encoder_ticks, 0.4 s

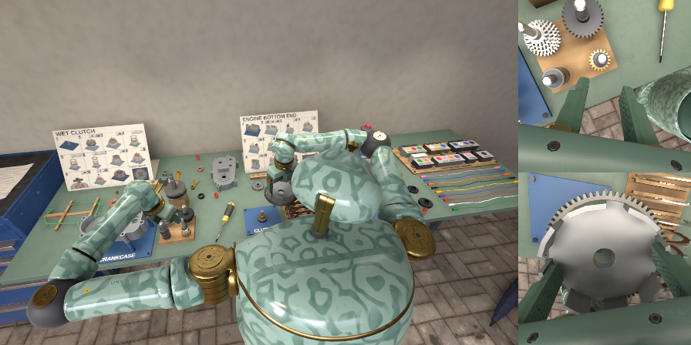R joints 116 16 -97 99 -108 103 -152, 443 -18 197, 3 0 -100, 37 -93 1, 95. L joints 85 98 -70 127 123 -88 20, 383 398 172, 28 -19 -94, -57 -82 -1, 33. Torso joints 303. Base. Camera -191 174 865, 74 -12 -67, -17 -99 -1
3365,2226,947,3177,822,3220,320,95,3013,3163,1250,3493,3444,1045,2279,33,303,0,0,2048

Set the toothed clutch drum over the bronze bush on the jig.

3296,2109,921,3086,790,3165,372,110,3013,3162,1251,3495,3444,1044,2282,33,303,0,0,2048
